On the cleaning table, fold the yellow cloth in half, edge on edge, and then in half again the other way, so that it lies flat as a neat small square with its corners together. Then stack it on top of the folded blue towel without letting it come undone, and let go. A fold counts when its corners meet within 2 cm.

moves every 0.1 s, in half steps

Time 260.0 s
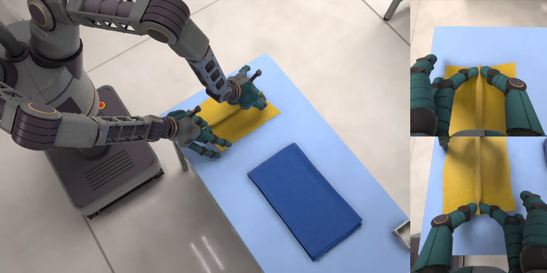C568 R482895415552579533554499416003t500482731i537624733m500513732r463625732e375739352 L542894453550579536557502418002t500520731i537376732m500490731r463374732e462721421

R497508499t500516493m500478490 L497502502t500513500i500472484m500481503r500474485
Rt500519492m500474488 L497496502t500519501m500474504r500479488
Rt500522490m500470485 L497488499t500519502i500479485m500474504r500482488
Rt500524489m500467483 L499482498t500511501i500485488m500487502r500482486
L498482501t500504500i500489491m500496500
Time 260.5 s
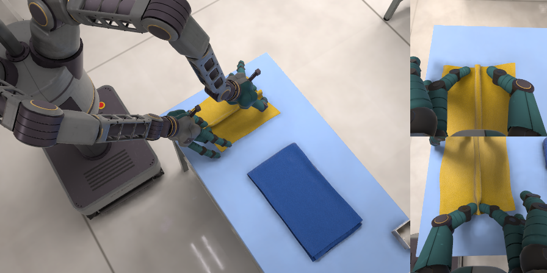C568 R482896415553579531554497416001t500482731i537624733m500512732r463625732e376739353 L541894453551579535557499418048t500539732i537341711m500463735r463345714e462719424

L498486501r500491492
L498488501m500501500
Lr500498498
Lr500495495
hold
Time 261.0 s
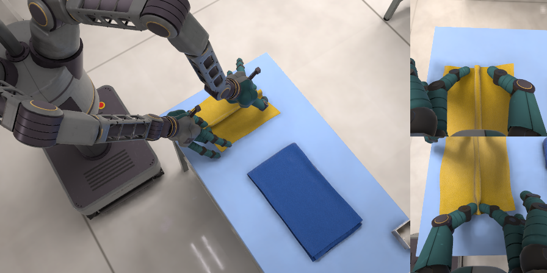C568 R482896415553579531554497416001t500483731i537624733m500512732r463625732e376739353 L541892453551579534557499418048t500539732i537336707m500463735r463339710e462717424

Lr500495495
hold
hold
hold
hold
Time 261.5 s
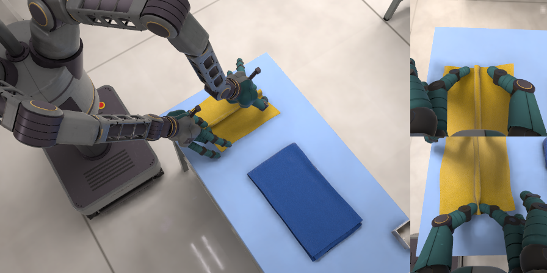C568 R482896415553579531554497416001t500483731i537624733m500512732r463625732e376739353 L541892453551579534557499418048t500539732i537336707m500463735r463339710e462717424

L496504505r500497497
L494512506t500495499i500503502m500508498r500498498
L494516506t500498500i500500499m500502500r500496496
L497512502t500496500i500499499m500504500
L496506500t500496500m500503501
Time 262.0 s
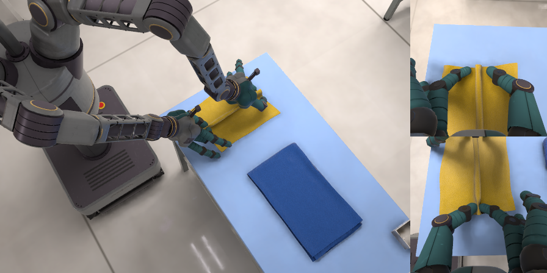C568 R482896415553579531554497416001t500483731i537624733m500512732r463625732e376739353 L541895454551579534557499418042t500537732i537337707m500467734r463341711e463720425

L497500499t500496500
Lt500496500m500504500
Lt500498500i500501501m500504499r500495496
Lt500488496i500507506m500519493r500499499
Lt500479492i500510508m500533486r500504503
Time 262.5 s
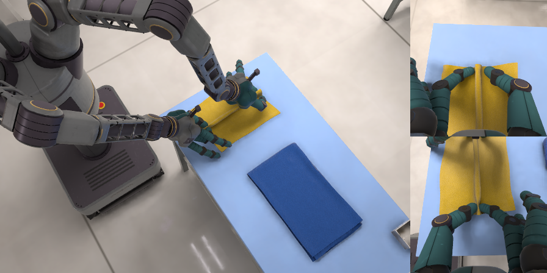C568 R482896415553579531554497416001t500483731i537624733m500513732r463625732e376739353 L541896454551579534557499418018t500527730i537339709m500481731r463339710e463721425

Lt500475490i500510508m500536484r500511509
Lt500480493i500510508m500524490r500510508
Li500510507m500522491r500510508
R496498500 L497488499t500482493i500511507m500523490r500511507
R496490500 L497480499t500481493i500511507m500524489r500510507
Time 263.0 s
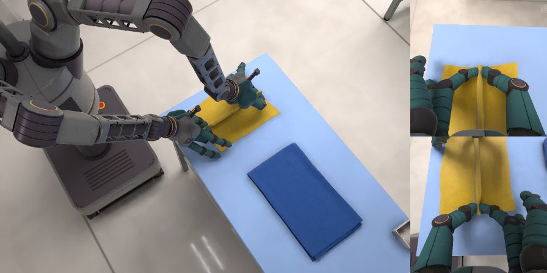C568 R482896415553579532554498416001t500483731i537624733m500513732r463625731e376739353 L541895454551579534557499418002t500521729i537354720m500491728r463352720e463720425

R496478500 L497468499t500480492i500511507m500525488
R496468500 L497462502t500482493i500511506m500522490r500509505
R497464502t500519491i500498501m500472486r500498501 L497458502t500486495i500511506m500516494r500506504
R497466502t500514494i500493502m500479491r500493503 L498462504i500511506m500517493r500505503
R500476500t500510496i500494502m500487495r500494503 L499476503t500484494i500509504m500520492r500504502
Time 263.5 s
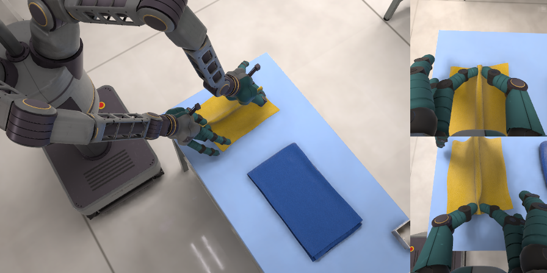C568 R482889415552579533554500416002t500483731i537620734m500513732r463620734e374734352 L541886454551579534557498418002t500520730i537372731m500490729r463364728e460712426

Ri500499500r500498501 Lt500482493m500522490r500501500
Rt500513495i500504499m500482492r500503499 Lt500480492m500525489r500501500
Rt500510496m500486494 L497496499t500479491m500526488r500502501
Ri500503499r500503499 Lt500479491m500527487r500504502
Rr500502499 Lt500478490i500499500m500528486
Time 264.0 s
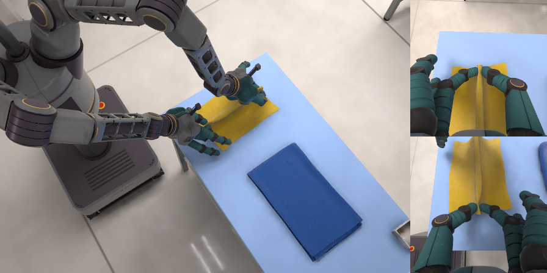C568 R482889415552579534554501416002t500483731i537622733m500513733r463622733e373733352 L541886454551579534557499418001t500520730i537377732m500490730r463368729e460712426

R497496502i500501499r500502499 Lt500477490m500529486r500503501
Lm500529485
Lr500503501
Ri500501500 Lr500504501
hold
Lr500503501
hold
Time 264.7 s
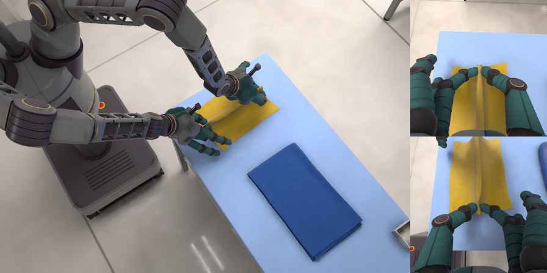C568 R482889415552579534554501416002t500483731i537624732m500513733r463624732e373733352 L541886454551579534557499418001t500520730i537376732m500490730r463375732e460712426

Rm500485494
hold
hold
hold
hold
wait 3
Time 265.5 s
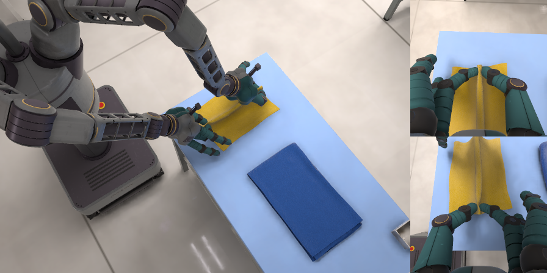C568 R482889415552579534554501416002t500483731i537624732m500514733r463624732e373733352 L541886454551579534557499418001t500520730i537376732m500490730r463376732e460712426

hold
R498498501 L497498502
R498510501 L497512502
R497522499 L498530501
R497528499t500512496m500483493 L498538501
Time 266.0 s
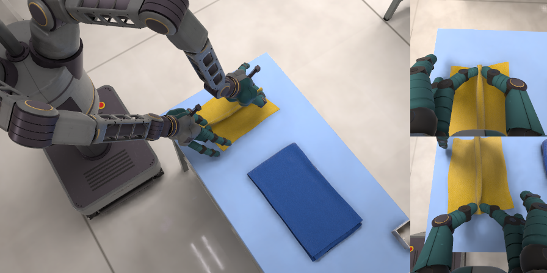C568 R482892415551579534554501416002t500483731i537624732m500514733r463624732e374736352 L541891454551579534557499418001t500520730i537376732m500490730r463376732e461715425

R497524499t500510496m500485494 L499536503
R497518502 L497532502
R497514502t500511496 L494530497r500501501
Rt500513494m500480491 L493528500t500483493i500490495m500520491r500494497
R497508499t500516493m500477489 Lt500496498i500478488m500502499r500484491
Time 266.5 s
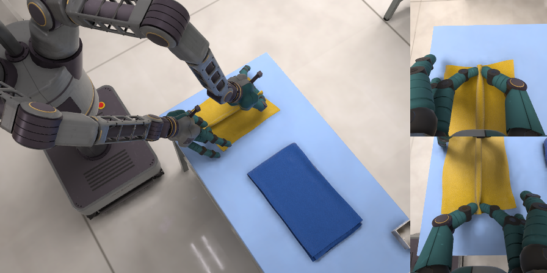C568 R482896415553579532554498416002t500483731i537624732m500514733r463625732e375739352 L542896453549579537555504417002t500520731i537371730m500490730r463366727e461722420

Rt500518492m500473487 Lt500508501i500471483m500485504r500479487
R497504499t500521491m500469485 Lt500505501i500474483m500487504r500475482
Rt500523489m500466482 Lt500511502i500481485m500481504r500478483
Rt500524488m500464481 Lt500509502i500489491m500493502r500484487
Lt500515502m500489501r500494495
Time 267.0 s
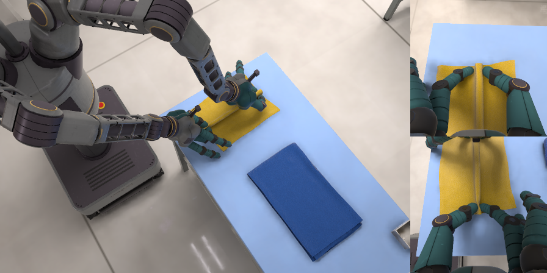C568 R482896415553579532554497416001t500484731i537624732m500513733r463626731e376739353 L541897454552578535557499418024t500526730i537336707m500474734r463334705e463722424

Lm500494501r500499500
L498506501t500518502m500487501r500502502
Lt500521502m500483501
L497500502t500519502m500483501
L494494501t500515501m500486501
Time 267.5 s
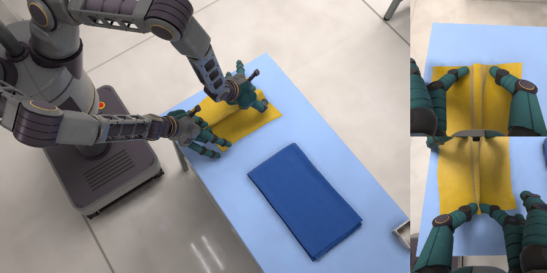C568 R482896415553579531554497416001t500484731i537624732m500513733r463626732e376739353 L541897454552579534557498418062t500548732i537336707m500457734r463336706e464722425

L497486502t500505500m500496500
L499480503t500487498i500502502m500517497r500505505
L499482503t500474494i500507506m500534491r500510508
Lt500467491i500511509m500543485r500510508
Li500511509m500529489r500513510
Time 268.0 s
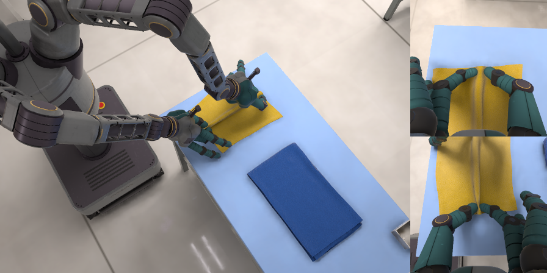C568 R482896415553579531554497416001t500484731i537624732m500514733r463626731e376739353 L541894454551579534557499418016t500530728i537343713m500485726r463348717e463719425

Lt500512504i500493494m500476508r500485487
Lt500519506m500465511
Lt500520506m500465509r500482485
Lt500508502m500489502r500494494
Lt500501500m500502500
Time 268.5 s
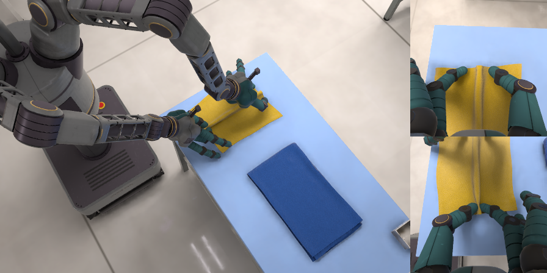C568 R482896415553579532554497416001t500484731i537624732m500514733r463626731e376739353 L541894454551579534557499418059t500543732i537336707m500456735r463338709e463719425

Lr500498498
Lr500494495
Lt500499500
Lr500497497
hold
hold
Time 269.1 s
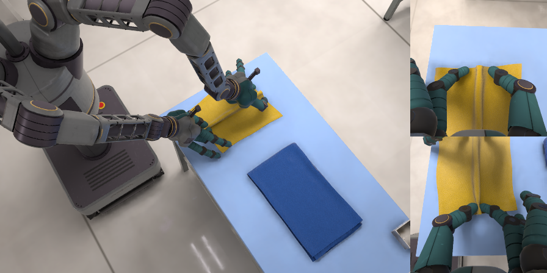C568 R482896415553579531554497416001t500484731i537624732m500514733r463626731e376739353 L541894454551579534557499418053t500542732i537336707m500460735r463335706e463719425

hold
hold
hold
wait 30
L490498506
L484500512
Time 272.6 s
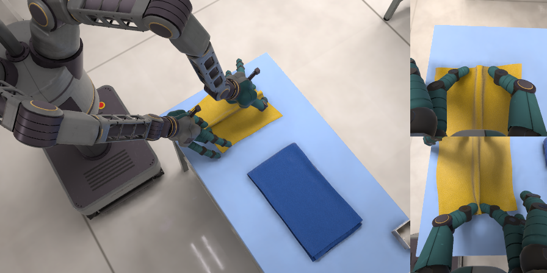C568 R482896415553579531554497416001t500484731i537624732m500514733r463626731e376739353 L541894454551579534557499418053t500542732i537336707m500461735r463336706e463719425

L487506510
L494512506
L497514502
L497510502
L496508500t500497500m500503500
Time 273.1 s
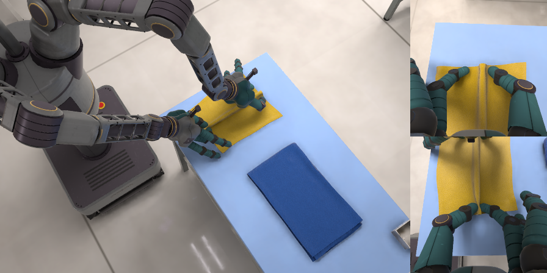C568 R482896415553579532554498416001t500484731i537624732m500514733r463626731e376739353 L539897456552578534557499418052t500542732i537336707m500461735r463336706e464721426

Lt500495500m500505500
hold
Lt500495500m500505500
Lt500495500m500504500
Lt500495500m500504500
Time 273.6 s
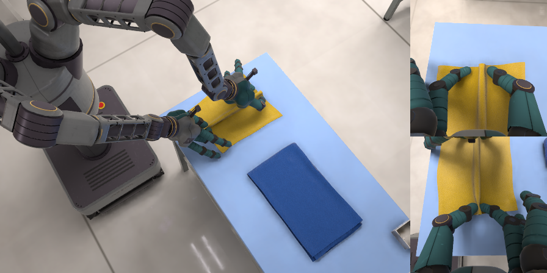C568 R482896415553579532554498416001t500484731i537624732m500514733r463626731e376739353 L539897456552578534557498418043t500538732i537336707m500467734r463336706e464722427

Lt500495500m500504500
Lt500495500m500504501
Lt500495500m500504501
Lt500494500m500504501
L495508503m500505500
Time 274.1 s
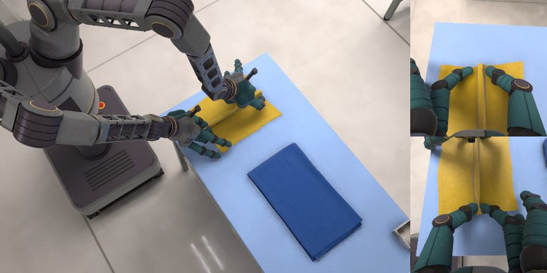C568 R482896415553579532554498416001t500484730i537624732m500514733r463626731e376739353 L539897456552578534557498418033t500534732i537336707m500472735r463336706e464721427

Lt500494500m500505500
Lt500494500m500505500
Lm500504500
Lt500494499m500504500
Lt500494499m500504500
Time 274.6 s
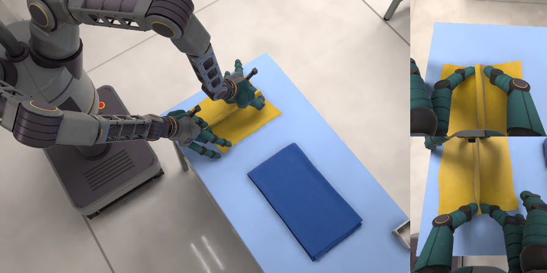C568 R482896415553579532554498416001t500484730i537624732m500514733r463626731e376739353 L540897455553578533557497418022t500529732i537336707m500479734r463336706e464721427

Lm500504500
Lt500495500m500504501
Lt500495500m500504501
Lt500495500m500504500
Lt500495500m500505500
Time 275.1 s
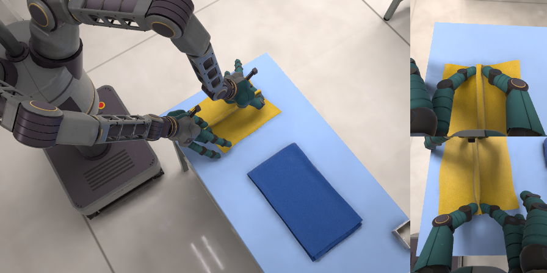C568 R482896415553579532554498416001t500484730i537624732m500514733r463626731e376739353 L540897456552578534557497418011t500525732i537336707m500485735r463336706e464721427

Lt500495500m500505500
Lt500494500m500505500
Lm500505500
Lt500493499m500505500
Lt500498499m500506500
Lt500488495i500502502m500515493r500504504
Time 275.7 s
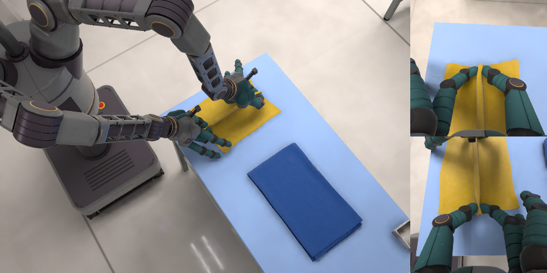C568 R482896415553579532554498416001t500484730i537624732m500514733r463626731e376739353 L540897455553578533557497418004t500522733i537336707m500490735r463336706e464721427

Lt500478490i500506505m500529484r500510508
Lt500469486i500512510m500540476r500510508
Li500511509m500539477r500510508
L495508503i500510508r500510508
L495502503i500510507r500510508
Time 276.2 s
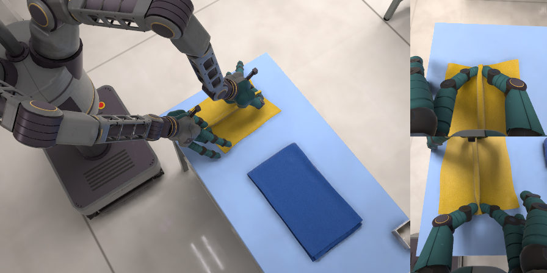C568 R482896415553579532554498416001t500484730i537624732m500514733r463626731e376739353 L539897456552578534557498418001t500522732i537349718m500492734r463344713e464721426

R497498499 L495494503i500510507r500510508
R496492500 L497482499i500508505r500510507
R496484500 L500468500i500508505r500511507e491484492
R496474500 L498458501r500510506e488476495
R497466499505500501500t500521490i500499500m500466483r500498501 L496456500t500475489i500507504m500533482r500511507
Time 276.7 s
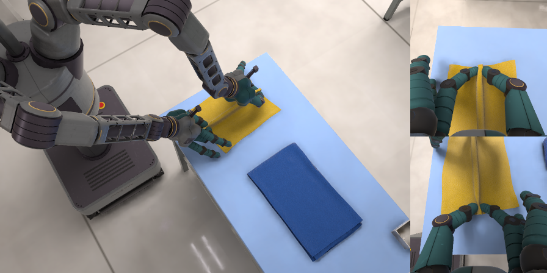C568 R482894415552579533554500416001t500484730i537624732m500514733r463625732e375737352 L539892456551579534557499418001t500521732i537362726m500492734r463358724e462716426

R497468502t500516493i500496502m500473488r500495502 L497460502t500480492i500507504m500525487r500511506
R498472501t500512496i500493503m500481492r500492503 L497470502t500478491i500505502m500528485r500510505
R498482501t500509496i500497501m500484493r500496501 L498482501t500479491i500504502m500527486
Rt500510496i500501499r500501500 Lt500481493i500503501m500523489r500506503
Ri500504498m500483493r500504498 Lt500485494i500504502m500519491r500506502
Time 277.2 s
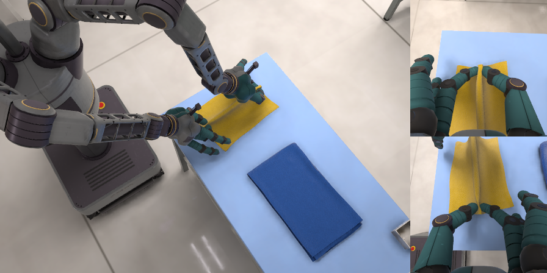C568 R482889415551579534554502416002t500484731i537619734m500514734r463619734e373734351 L539886456551579534557499418001t500522732i537369730m500492734r463371731e460711427

Rr500504499 Li500503501
Ri500503499r500503499 L498496501i500503501
hold
Li500503501
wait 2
R498496501497500499500 Lr500499500
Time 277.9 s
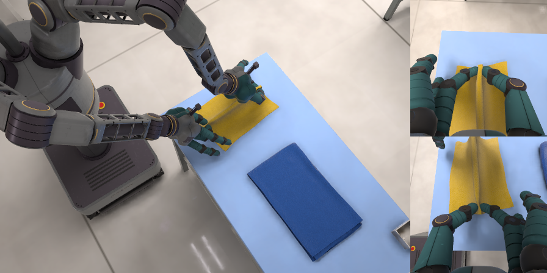C568 R482889415551578535554502416002t500484731i537624732m500514734r463623733e373734351 L539886456551579534557499418002t500522732i537376732m500491734r463377732e460711427

hold
R497496502500500500500t500511496m500481492
Rt500510496m500483493
R497496499
hold
hold
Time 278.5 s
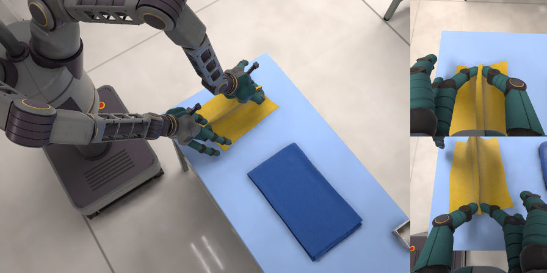C568 R482889415551579534554501416002t500484731i537624732m500514734r463623733e373733351 L539886456551579534557499418002t500522732i537376732m500491734r463376732e460711427

hold
hold
hold
hold
hold
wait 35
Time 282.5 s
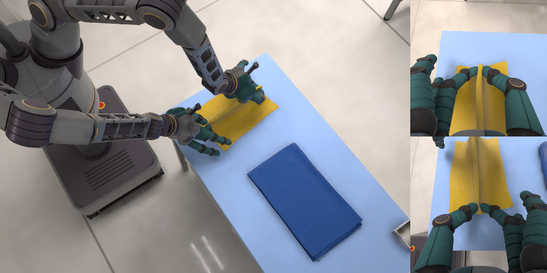C568 R482889415551579534554501416002t500484731i537624732m500514734r463623733e373733351 L539886456551579534557499418002t500522732i537376732m500491734r463376732e460711427

hold
hold
hold
hold
hold
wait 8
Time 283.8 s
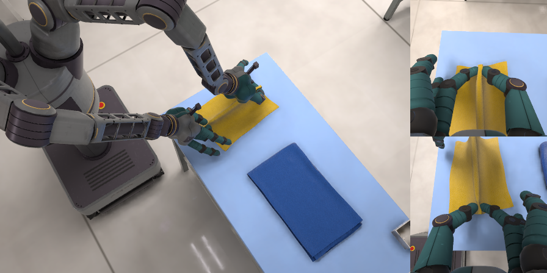C568 R482889415551579534554501416002t500484731i537624732m500514734r463623733e373733351 L539886456551579534557499418002t500522732i537376732m500491734r463376732e460711427

hold
hold
hold
hold
hold
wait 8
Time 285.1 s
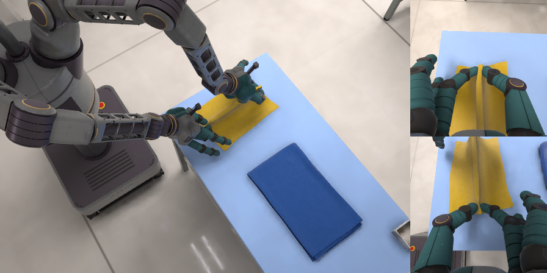C568 R482889415551579534554501416002t500484731i537624732m500514734r463623733e373733351 L539886456551579534557499418002t500522732i537376732m500491734r463376732e460711427

hold
R492484509499500498500 L493486508503500501500
R484472521496500498500 L488474516505500501500
R477456532496500498500t500512495m500481491 L483462526506502503500m500519491
R470446540495500496500 L477454536510502506500
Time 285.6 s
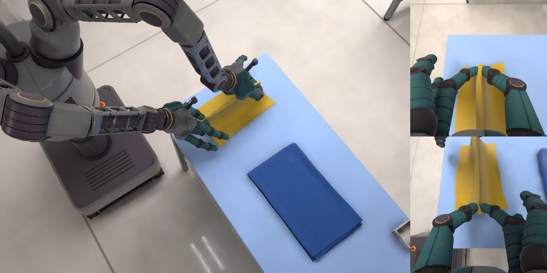C568 R479884419553578533554499416002t500484731i537624732m500514734r463623733e373727354 L537882459550578536556502417002t500522732i537376732m500491734r463376732e458708426

R466440545494498497500t500514494m500477489r500501499 L474446543511500507500t500483494m500521490
R464436550494498497500t500517493m500473487 L472440544513500506500t500481493m500525488
R464434550494498497500t500519492m500469485e499428556 L472440548513500506500t500478491m500529485
R465438548494498497500t500521490m500466482e496430558 L474444543513498506500t500476489m500533482
R478444531495498496500t500524488m500462479e493444543 L487454521512498505500t500473488m500536480
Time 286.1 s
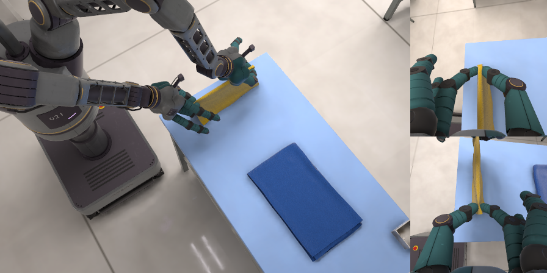C568 R470866432557577528554491416001t500485731i537624732m500514734r463624732e371708366 L530866471546577544554515417001t500521732i537376732m500491734r463376732e451696428

R492458509496498498500e492464526 L500466500512498505500t500471487m500540477
R509480483m500462480 L514484480
R519502464 L522504467
R527520455t500521490m500465482r500499501 L526520460502500499500
R528532452t500518492i500499500m500469485 L526530457
